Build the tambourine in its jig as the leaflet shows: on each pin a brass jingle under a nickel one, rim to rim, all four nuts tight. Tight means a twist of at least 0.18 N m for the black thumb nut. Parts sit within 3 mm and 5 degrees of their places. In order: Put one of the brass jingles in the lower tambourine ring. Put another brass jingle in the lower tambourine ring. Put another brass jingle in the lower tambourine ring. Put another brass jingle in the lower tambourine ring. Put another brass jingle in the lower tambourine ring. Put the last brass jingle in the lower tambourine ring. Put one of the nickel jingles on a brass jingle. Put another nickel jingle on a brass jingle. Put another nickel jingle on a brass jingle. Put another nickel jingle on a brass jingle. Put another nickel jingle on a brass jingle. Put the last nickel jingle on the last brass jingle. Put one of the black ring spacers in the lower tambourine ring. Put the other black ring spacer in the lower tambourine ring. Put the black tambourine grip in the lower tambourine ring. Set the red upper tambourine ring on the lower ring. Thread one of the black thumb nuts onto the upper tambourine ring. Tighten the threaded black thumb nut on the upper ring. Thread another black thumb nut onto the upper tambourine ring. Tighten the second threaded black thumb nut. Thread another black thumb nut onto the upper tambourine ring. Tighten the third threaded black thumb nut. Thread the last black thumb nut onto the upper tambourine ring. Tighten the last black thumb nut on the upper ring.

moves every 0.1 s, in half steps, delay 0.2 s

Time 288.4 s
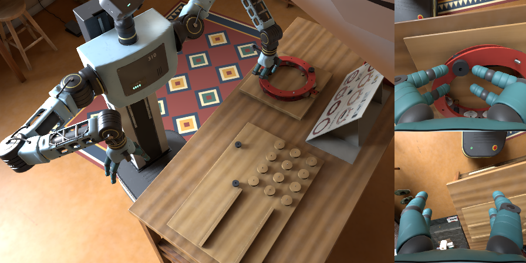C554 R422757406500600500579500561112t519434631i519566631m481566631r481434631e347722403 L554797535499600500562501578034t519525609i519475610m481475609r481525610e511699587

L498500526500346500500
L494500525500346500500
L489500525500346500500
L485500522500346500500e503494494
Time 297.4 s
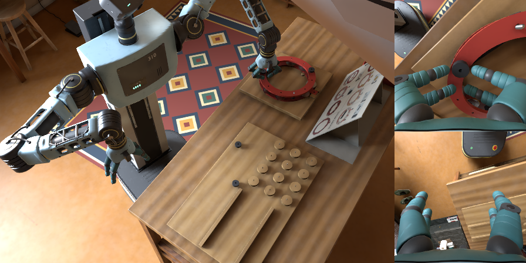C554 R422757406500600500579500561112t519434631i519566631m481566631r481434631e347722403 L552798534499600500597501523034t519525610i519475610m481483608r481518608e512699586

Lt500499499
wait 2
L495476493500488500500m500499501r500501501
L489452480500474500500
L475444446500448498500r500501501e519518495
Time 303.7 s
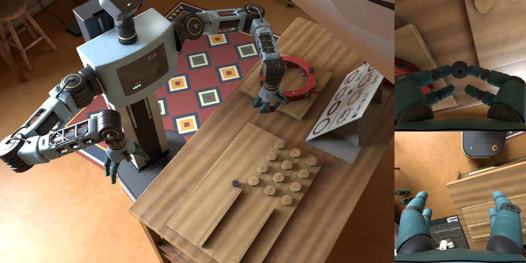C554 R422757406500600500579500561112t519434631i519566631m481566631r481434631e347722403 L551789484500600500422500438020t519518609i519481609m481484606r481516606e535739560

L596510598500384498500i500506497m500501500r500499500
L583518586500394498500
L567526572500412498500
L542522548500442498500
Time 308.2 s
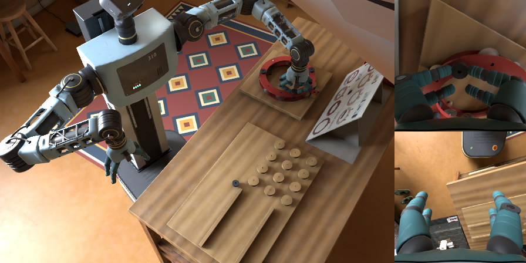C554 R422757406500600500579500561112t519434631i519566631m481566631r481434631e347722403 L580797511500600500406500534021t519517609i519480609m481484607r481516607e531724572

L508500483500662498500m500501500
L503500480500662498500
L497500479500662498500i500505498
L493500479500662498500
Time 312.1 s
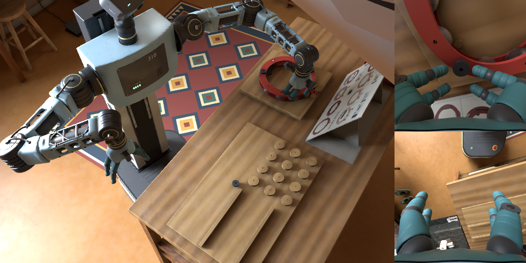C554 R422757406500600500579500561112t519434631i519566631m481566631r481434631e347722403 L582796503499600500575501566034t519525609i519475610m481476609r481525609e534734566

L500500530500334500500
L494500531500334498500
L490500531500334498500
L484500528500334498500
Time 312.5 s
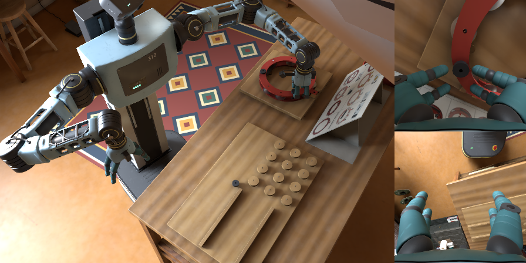C554 R422757406500600500579500561112t519434631i519566631m481566631r481434631e347722403 L583796506499600499495501600034t519525609i519475610m481476609r481525609e533732567

L478500525500334500500
L473500519500334500500
L472500514498334500500
L471500508498334500500
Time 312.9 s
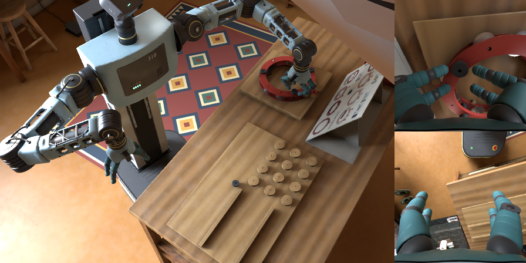C554 R422757406500600500579500561112t519434631i519566631m481566631r481434631e347722403 L581796510500600500419500559034t519525609i519475610m481476609r481525609e532727571

L471500504500334498500
L470500498500336500500
L473500492500336500500
L475500489500334500500
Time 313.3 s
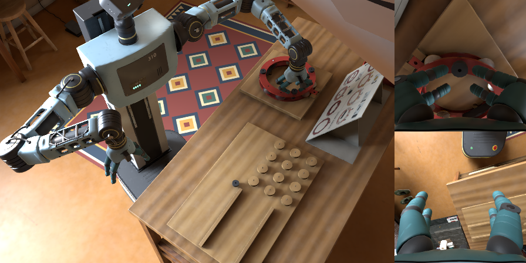C554 R422757406500600500579500561112t519434631i519566631m481566631r481434631e347722403 L578796511501600500404501473034t519525609i519475610m481476609r481525609e531722572

L480500483500334500500
L487504480500334498500
L493506481500342498500
L494506487500384498500
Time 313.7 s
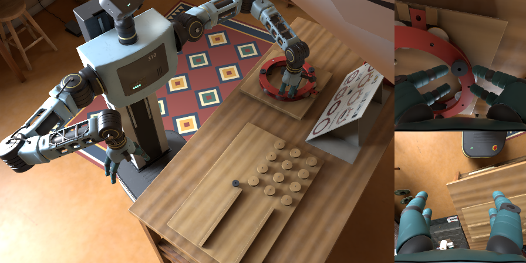C554 R422757406500600500579500561112t519434631i519566631m481566631r481434631e347722403 L574796508500600501460501408034t519525609i519475610m481476609r481525609e531722572

L495504495500432500500
hold
hold
hold
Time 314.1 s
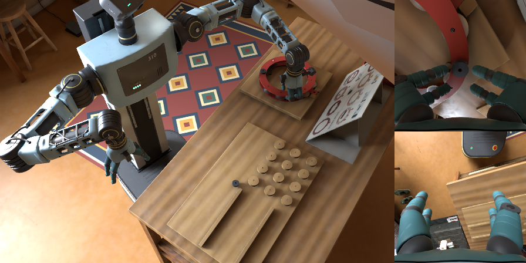C554 R422757406500600500579500561112t519434631i519566631m481566631r481434631e347722403 L574797505500600501519501402034t519525609i519475610m481476609r481525609e532727571

hold
Lt500495500i500504499m500505500r500495500
hold
Lt500495500i500504500m500505500r500495500
Lt500496500i500505500m500504500r500496500
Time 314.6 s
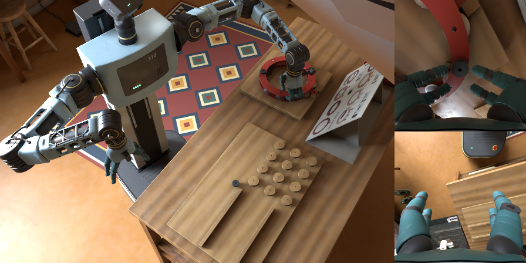C554 R422757406500600500579500561112t519434631i519566631m481566631r481434631e347722403 L574797505499600501521501402032t519524609i519475610m481476609r481524609e532727570

Lt500498499i500503499m500503499r500497499
Lt500497498i500505497m500505497r500495497
L497500506498508498500t500496497i500506496m500506496r500494496
L496500514498550498500
L497500520498598498500t500496498i500506497r500497499
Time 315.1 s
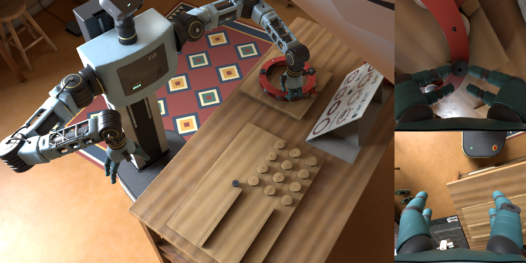C554 R422757406500600500579500561112t519434631i519566631m481566631r481434631e347722403 L574797505499600501521501402022t519519609i519480609m481483608r481517608e532727570

L500500526500636500500m500501500
L504498529500656500500t500497499i500505498m500500501r500500501
L508498527500662500500t500498500i500504499m500499502r500502502
L513500524500666500500i500503499m500498502r500503502
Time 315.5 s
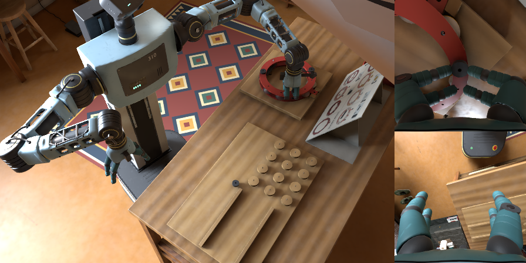C554 R422757406500600500579500561112t519434631i519566631m481566631r481434631e347722403 L574797507500600501482501402020t519517608i519481608m481488606r481513606e531724572

L518500519500666500500t500499500i500502499m500497502
L520500515500666500500r500502501
L521500509500666500500i500502499r500502501
L522500503500666500500
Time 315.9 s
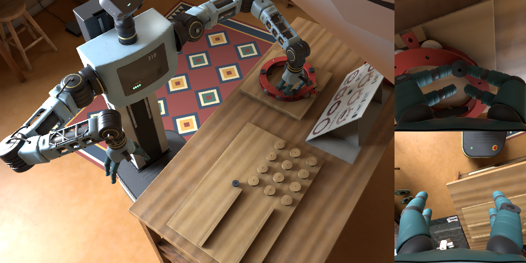C554 R422757406500600500579500561112t519434631i519566631m481566631r481434631e347722403 L576797510501600500413501451021t519518609i519480609m481486608r481515607e531722572

L519500497500668500500t500499499i500502499m500499500
L517500490498668500500
L514500486498666500500i500501499r500501500e515560466
L508502483500666500500i500502499e516562460
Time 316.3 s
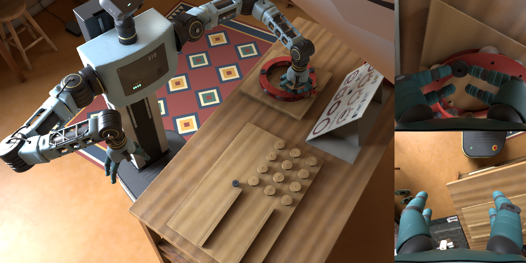C554 R422757406500600500579500561112t519434631i519566631m481566631r481434631e347722403 L581797511500600500407500537022t519518609i519480609m481484608r481516608e532725571

L503500480500666498500i500503499m500501500r500499500
L497500477500666498500t500498499i500504498m500502499r500498499
L493500477500666498500i500505498
L487500478500666500500i500504498
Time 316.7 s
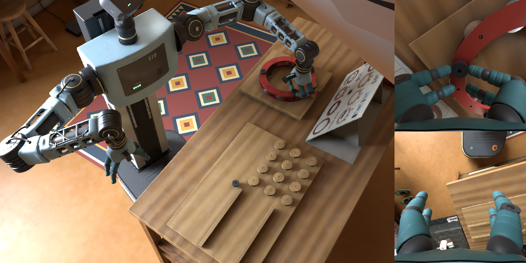C554 R422757406500600500579500561112t519434631i519566631m481566631r481434631e347722403 L583797508499600499470501596022t519518609i519480609m481484608r481517608e533730569

L481500479500666500500
L476500483500666500500i500502499m500499500
L473500488498666500500m500499501r500501501
L471500492498666500500t500498499
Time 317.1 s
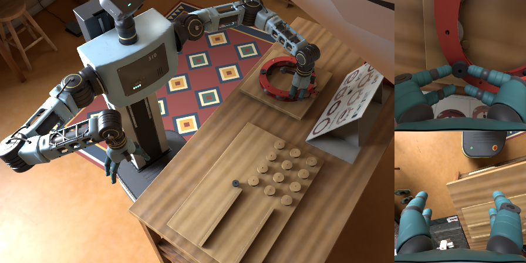C554 R422757406500600500579500561112t519434631i519566631m481566631r481434631e347722403 L583797504499600500556501583021t519518609i519481609m481485608r481515608e534734566

L468500498498666500500
L467500504500666498500
L468500510500666498500
L472500514500658500500
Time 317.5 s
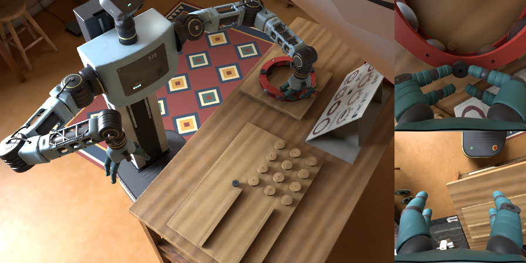C554 R422757406500600500579500561112t519434631i519566631m481566631r481434631e347722403 L579797502499600500600501508022t519519609i519481609m481485608r481516608e534734566

L478500515500616500500
L484500510500568500500
hold
L493500505
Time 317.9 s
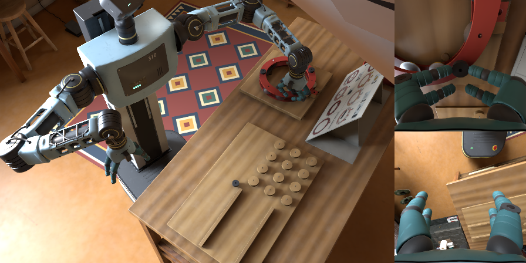C554 R422757406500600500579500561112t519434631i519566631m481566631r481434631e347722403 L576797503499600501573501431022t519519609i519481609m481484608r481516608e533730568

hold
hold
hold
Lt500499500i500501500
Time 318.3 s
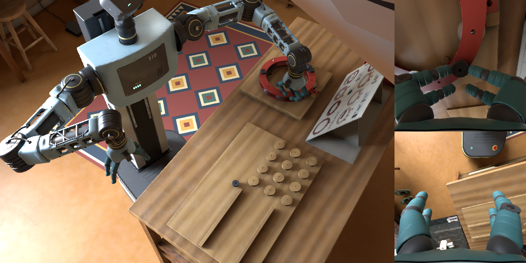C554 R422757406500600500579500561112t519434631i519566631m481566631r481434631e347722403 L575797503500600501563501423022t519519610i519480609m481484608r481516608e533730569

Lt500501500i500499500m500499500r500501500
Lt500503500i500497500m500496500r500504500
Lt500505500i500495500m500494500r500506500
Lt500506500i500495500m500492501r500507501
Lt500504500i500497500r500506501
Lt500501500
L497502504500492500500
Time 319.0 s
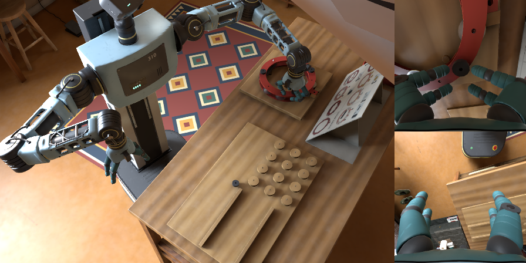C554 R422757406500600500579500561112t519434631i519566631m481566631r481434631e347722403 L575797503500600501564501423033t519525610i519476609m481478609r481522609e533730569

L502498498500450500500
L509496495500402500500m500499500
L517496494498362498500
L521498497500344498500
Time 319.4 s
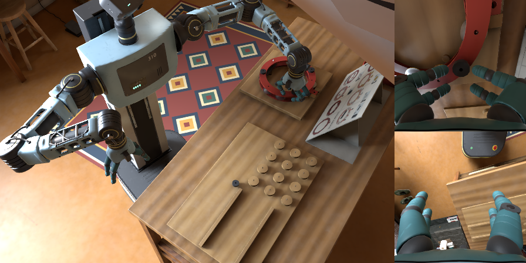C554 R422757406500600500579500561112t519434631i519566631m481566631r481434631e347722403 L575797503499600501572501431034t519525610i519475609m481476609r481525609e533730569

L522498501500338498500
L522500505500336500500e511532467
L521500511500334500500
L518502517500334498500
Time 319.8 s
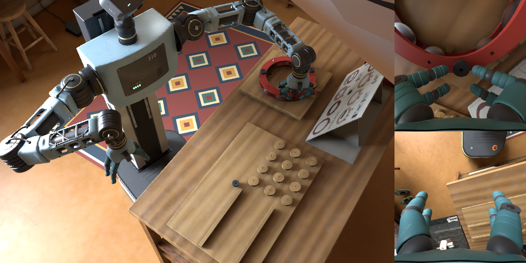C554 R422757406500600500579500561112t519434631i519566631m481566631r481434631e347722403 L579796502499600501600501506034t519525610i519475609m481475609r481525609e534733566

L515500522500334498500
L511500526500334498500
L506500529500334500500
L502500531500334500500
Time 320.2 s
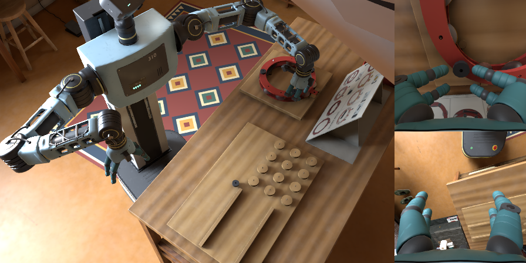C554 R422757406500600500579500561112t519434631i519566631m481566631r481434631e347722403 L582796504499600500558501581034t519525610i519475609m481475609r481525609e534734566

L496500532500334498500
L488502531500334498500
L482500528500334498500
L479500523498334500500
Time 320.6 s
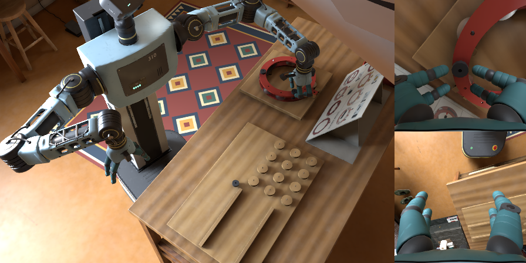C554 R422757406500600500579500561112t519434631i519566631m481566631r481434631e347722403 L583796507500600500473500596033t519525610i519475609m481475609r481525609e533731568

L475500519498334500500
L472500514500334500500
L471500508500334500500
L469500504500334500500
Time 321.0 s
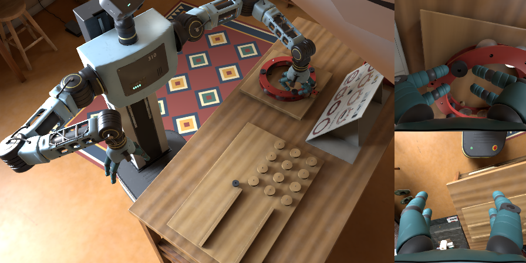C554 R422757406500600500579500561112t519434631i519566631m481566631r481434631e347722403 L580796510500600500408501539033t519525610i519475609m481475609r481525609e532725571

L470500498500336498500
L473500492500336498500
L478500487500334498500
L480500483498334500500
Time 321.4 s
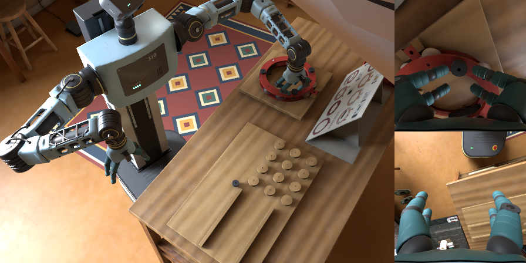C554 R422757406500600500579500561112t519434631i519566631m481566631r481434631e347722403 L576796510501600501412501453033t519525610i519475609m481475609r481525609e531722573

L487502480498334500500
L491506481500342500500
L494506485500384500500
L497504494500432498500
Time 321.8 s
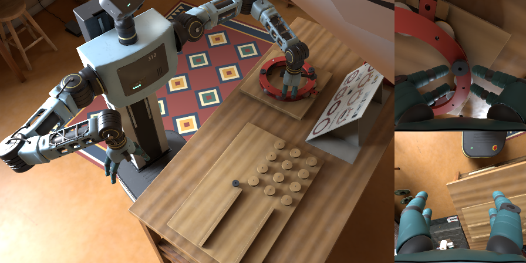C554 R422757406500600500579500561112t519434631i519566631m481566631r481434631e347722403 L574796507500600501482501402033t519525610i519475609m481475609r481525609e531723572

hold
hold
hold
hold
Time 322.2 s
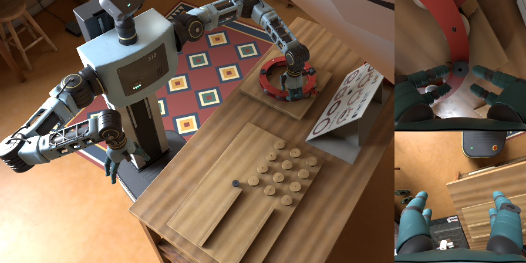C554 R422757406500600500579500561112t519434631i519566631m481566631r481434631e347722403 L574797505500600501521501402034t519525610i519475609m481475609r481525609e532727571

Lt500496500i500505500m500505500r500495500
hold
Lt500495500i500505500m500505500r500495500
Lt500499499i500501499m500501499r500499499
Lt500497498i500504498m500504498r500496498
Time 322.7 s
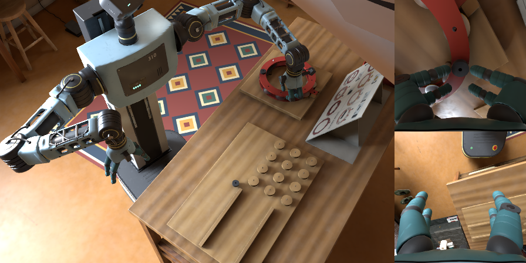C554 R422757406500600500579500561112t519434631i519566631m481566631r481434631e347722403 L574797505500600501522501402026t519522610i519479609m481479609r481521609e532727571

Lt500495497i500507496m500507496r500493496
L495500505500508500500i500508496
L496500514500550500500t500496498m500505498r500495498
L497500522500598500500t500496498
L500500526500636500500
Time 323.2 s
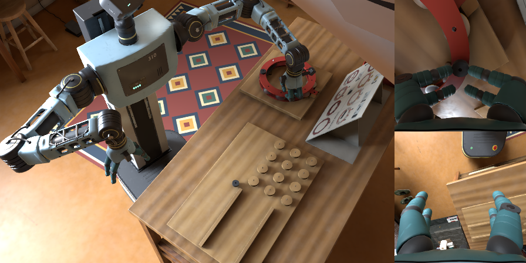C554 R422757406500600500579500561112t519434631i519566631m481566631r481434631e347722403 L574797505500600501520501402020t519519608i519482608m481486606r481514606e532727571

L504500529498656500500i500506497
L511500526498662500500t500497499i500505498m500499501r500501501
L513500524500666500500
L518500519500666500500i500504498m500498501r500502501
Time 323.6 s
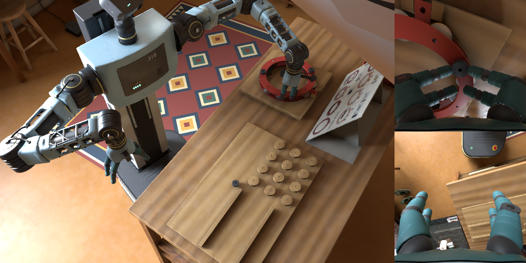C554 R422757406500600500579500561112t519434631i519566631m481566631r481434631e347722403 L575797508501600501453501412020t519518608i519482608m481487605r481513606e531724572

L518500515500668500500t500498499m500498501r500502501
L519500509500666500500i500503498m500498501r500502501
L520500503500666500500
L519500497500666500500
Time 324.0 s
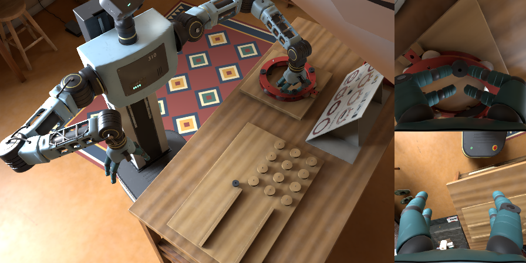C554 R422757406500600500579500561112t519434631i519566631m481566631r481434631e347722403 L578797511501600500402500482021t519518608i519481609m481485607r481514607e531722572

L516500490500668500500i500505498
L512500486500668500500i500506497m500501500r500499500
L509500481500668498500t500498499e515558462
L503500478498666498500e513556461
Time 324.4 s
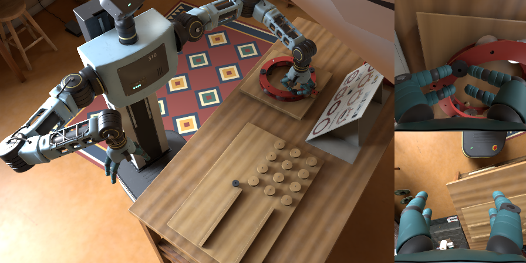C554 R422757406500600500579500561112t519434631i519566631m481566631r481434631e347722403 L582797510500600499424500565021t519518608i519481609m481485607r481515607e532726571

L497500477498666498500i500505498e513548461
L491500477500666500500
L485500478500666500500i500504498m500499500r500501500
L481500479500666498500
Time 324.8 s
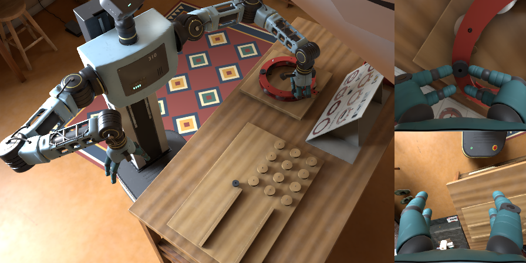C554 R422757406500600500579500561112t519434631i519566631m481566631r481434631e347722403 L584797506499600499503501600021t519518609i519481609m481486607r481514607e533731568

L476500483500666498500t500498499
L473500488498666498500
L471500492500666500500
L470500500500666500500t500497499i500505498m500501500r500499500
